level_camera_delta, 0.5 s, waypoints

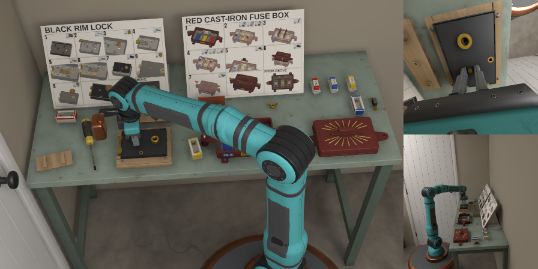R -275 1460 1142, 1 100 0, 11 0 -99, 18. Camera 1521, -3 78 62, 100 4 0

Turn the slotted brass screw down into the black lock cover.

R500500499499358500500
